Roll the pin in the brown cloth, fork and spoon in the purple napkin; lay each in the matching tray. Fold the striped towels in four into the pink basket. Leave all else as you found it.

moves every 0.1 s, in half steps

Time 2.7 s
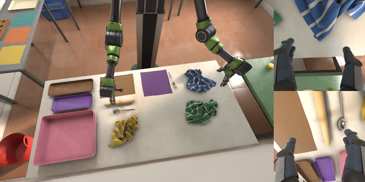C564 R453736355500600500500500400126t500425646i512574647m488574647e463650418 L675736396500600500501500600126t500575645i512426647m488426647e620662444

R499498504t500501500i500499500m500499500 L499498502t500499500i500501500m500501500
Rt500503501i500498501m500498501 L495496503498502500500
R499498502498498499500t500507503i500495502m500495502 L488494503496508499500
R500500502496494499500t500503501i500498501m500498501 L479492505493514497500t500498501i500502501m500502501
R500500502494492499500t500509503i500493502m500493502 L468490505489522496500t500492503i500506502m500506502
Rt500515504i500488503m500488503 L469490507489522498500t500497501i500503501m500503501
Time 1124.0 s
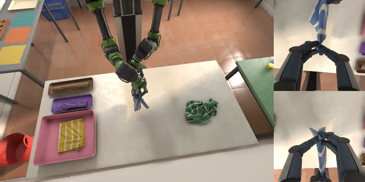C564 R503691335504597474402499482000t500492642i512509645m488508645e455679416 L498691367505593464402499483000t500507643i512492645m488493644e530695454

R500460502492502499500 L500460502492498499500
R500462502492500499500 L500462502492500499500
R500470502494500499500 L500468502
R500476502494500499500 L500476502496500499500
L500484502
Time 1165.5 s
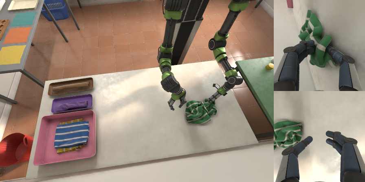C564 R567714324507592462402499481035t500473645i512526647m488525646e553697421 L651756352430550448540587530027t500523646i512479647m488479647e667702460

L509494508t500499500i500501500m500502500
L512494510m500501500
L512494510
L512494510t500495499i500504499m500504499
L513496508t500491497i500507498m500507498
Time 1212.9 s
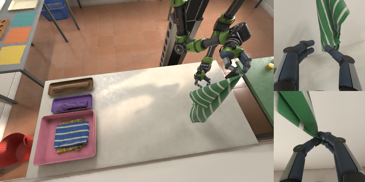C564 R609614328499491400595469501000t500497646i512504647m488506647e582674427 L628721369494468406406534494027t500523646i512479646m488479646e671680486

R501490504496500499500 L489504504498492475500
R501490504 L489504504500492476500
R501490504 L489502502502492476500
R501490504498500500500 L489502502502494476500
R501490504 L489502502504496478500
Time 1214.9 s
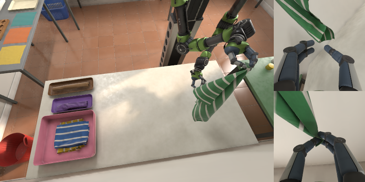C564 R612608331499485401595469503000t500497646i512504647m488506647e585673426 L619725367493490401444583496025t500522646i512479646m488480646e677679488

R507492509 L485502491502490474500
R508492512 L485502491500488474500
R508492512498500502500 L486502489497486471500
R508494512 L486504489493484470500
R508494512 L484504489489482470500
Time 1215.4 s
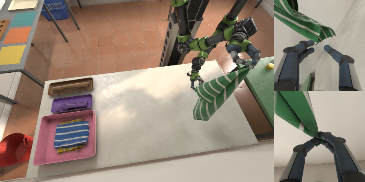C564 R614606332499484401595469504000t500497646i512504647m488506647e586672426 L617725365498491400461592492025t500522646i512479646m488480646e675680481

R510494512498500500500 L484504489487480471500
R510494512 L484504487483480471500
R510494512 L484504487478478472500t500499499m500499500
R510494512498500500500 L484504485472478471500t500499500i500501501m500500501
R510494512 L482504485468478472500i500501500
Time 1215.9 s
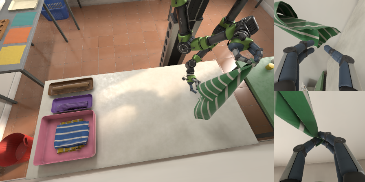C564 R617605334498483401595469504000t500497646i512504647m488506647e588672427 L614726362511475404486596474025t500521645i512479646m488479646e666681471

R510494512498500500500 L482504485466480472500m500501500
R510494512 L484504485466482474500
R508494512 L488502488471488479500t500501500
R507494509498500500500 L491502492478494484500
R503496507 L494500497488498490500
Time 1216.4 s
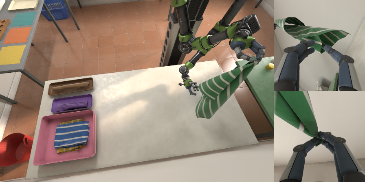C564 R619605336498483402595469504000t500497646i512504647m488506647e589672427 L611727359515452413506588452024t500521646i512480646m488480646e650679457

hold
hold
hold
hold
hold
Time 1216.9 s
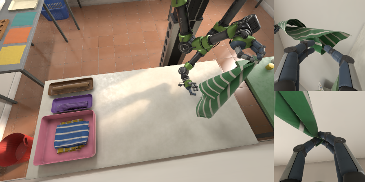C564 R619604336498482402595469504000t500497646i512504647m488506647e589672427 L611727359514450415508586450025t500522646i512480646m488480646e648679455

hold
hold
hold
hold
hold
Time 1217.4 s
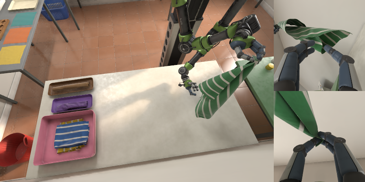C564 R619604336498482402595469504000t500497646i512504647m488506647e589672427 L610727359514450415508587450025t500522646i512480646m488480646e648679455

hold
hold
hold
hold
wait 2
L502498498498498500500
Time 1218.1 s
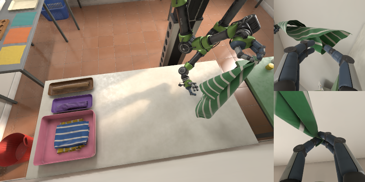C564 R619604336499482402595469504000t500497646i512504647m488506647e589672427 L611727359514450415508586450025t500522646i512480646m488480646e648679455

L505498493m500499500
L511494484496498497500
L514492478494500497500i500499500
L517490472492500499500
L517488472490500498500t500501500m500499500
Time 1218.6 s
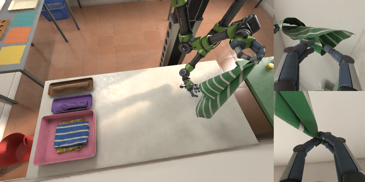C564 R619604336499482402595469504000t500497646i512504647m488506647e589672427 L613726355514446417509584447025t500522646i512479646m488479646e646678452

L517486470490500498500i500499500
L515484470490500498500m500499500
L515484470492500499500t500501500
L511482469492500499500
L511482469492502499500
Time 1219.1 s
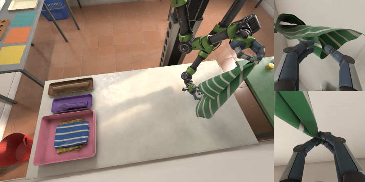C564 R619604336498482402595469504000t500497646i512504647m488506647e589672427 L616723348513441420510581442028t500523646i512478646m488478646e644676446

L511480469490500498500
L508478475492500499500
L505474481492500501500
L502470488
L501468494
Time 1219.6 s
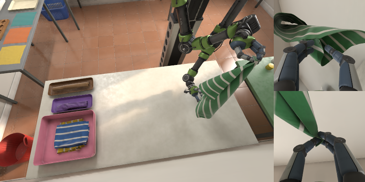C564 R619604336498482402595469504000t500497646i512504647m488506647e589672427 L617717343513437424510577438028t500523646i512478646m488478646e643675442

L502470498
L502474500
hold
L500492502
hold
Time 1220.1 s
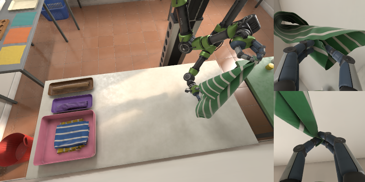C564 R619604336499482402595469504000t500497646i512504647m488506647e589672427 L618714343513437424510577437028t500523646i512478646m488478646e647677447

hold
hold
hold
hold
hold
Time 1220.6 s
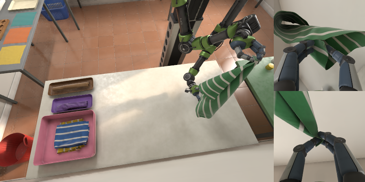C564 R619604336499482402595469504000t500497646i512504647m488506647e589672427 L618714343513437424510577437028t500523646i512478646m488478646e647677447

hold
hold
hold
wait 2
Lt500498500i500502500m500502500
L500500500502500498500t500495498i500503499m500503499
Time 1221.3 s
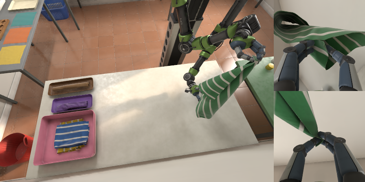C564 R619604336499482402595469504000t500497646i512504647m488506647e589672427 L618714343513437424510577437027t500523646i512479646m488479646e647677447

Lt500489496i500508498m500508498
L500500500t500483494i500512496m500512496
L498500500t500486494i500511496m500511496
Lt500490496i500509497m500509497
L498500500t500494499i500506499m500506499
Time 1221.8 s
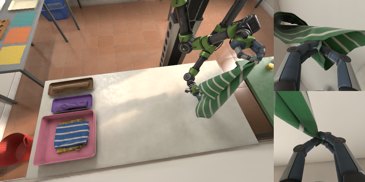C564 R619604336499482402595469504000t500497646i512504647m488506647e589672427 L618714342513437423511578438000t500507640i512490643m488490643e647677447

L500500500
L500502500t500495499i500506499m500506499
L502502500t500494498i500507498m500507498
L500502500t500493497i500508497m500508497
L500502500
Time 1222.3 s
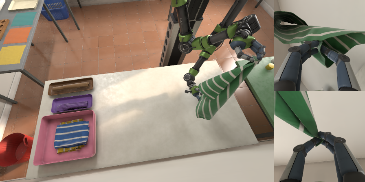C564 R619604336499482402595469504000t500497646i512504647m488506647e589672427 L618715342513437423511578438000t500507641i512491644m488490644e647676446

L500502500t500492497i500508497m500508497
hold
hold
L500500502i500509497m500509497
hold
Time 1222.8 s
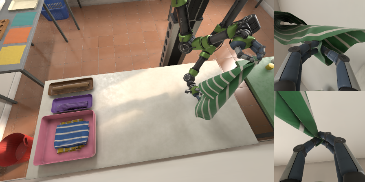C564 R619604336499482402595469504000t500497646i512504647m488506647e589672427 L618715341513437423511578438000t500506642i512490645m488490645e646676445

hold
Lt500491496
Li500510496m500509496
hold
hold
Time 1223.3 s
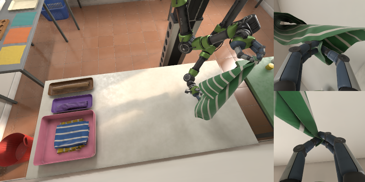C564 R619604336499482402595469504000t500497646i512504647m488506647e589672427 L618715341513437423511578438000t500506642i512491645m488491645e646676445

Lt500491496
Lm500509497
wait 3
Lm500509496
Lt500490496
hold
Lt500491496
L499500504t500492497i500508497m500508497
L499500506t500493497m500507497
L499500506t500498500i500504499m500503499
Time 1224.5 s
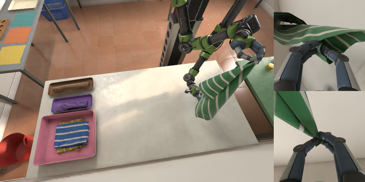C564 R619604336499482402595469504000t500497646i512504647m488506647e589672427 L618715342513437423511578438000t500506643i512491645m488491645e646676445

L499502508t500506502i500498501m500497501
Lt500509503i500495501m500495501
L499506508t500512503i500492501m500492501
L499506506t500508502i500494501m500494501
L499510506t500506500i500495500m500494500
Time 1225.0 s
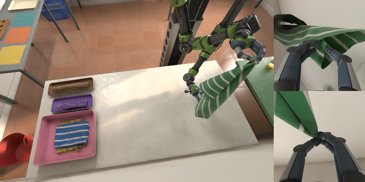C564 R619604336498482402595469504000t500497646i512504647m488506647e589672427 L618717343513437423511578438016t500517646i512484647m488484647e645676444

L499514506m500497500
L499512506
hold
L499502504
hold
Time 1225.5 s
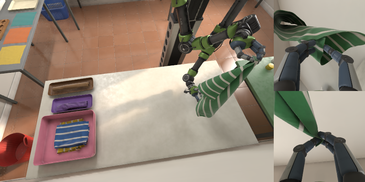C564 R619604336498482402595469504000t500497646i512504647m488506647e589672427 L617719343513437423511578438020t500519645i512482646m488482647e643675442

hold
hold
hold
hold
hold
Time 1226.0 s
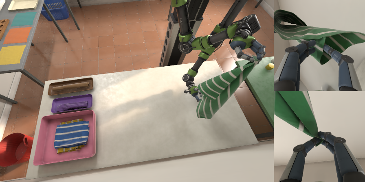C564 R619604336499482402595469504000t500497646i512504647m488506647e589672427 L617719343513437423511578438020t500519645i512482646m488482647e643675442

hold
hold
hold
hold
hold
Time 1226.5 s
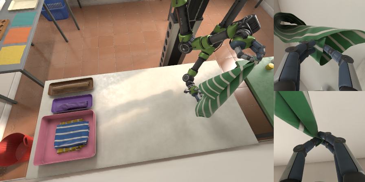C564 R619604336499482402595469504000t500497646i512504647m488506647e589672427 L617719343513437423511578438020t500519645i512482646m488482647e643675442

hold
hold
hold
hold
hold
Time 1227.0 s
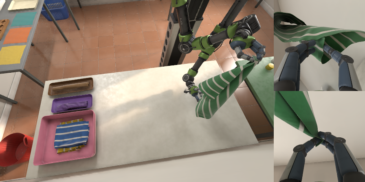C564 R619604336499482402595469504000t500497646i512504647m488506647e589672427 L617719343513437423511578438020t500519645i512482646m488482647e643675442

hold
hold
hold
hold
hold
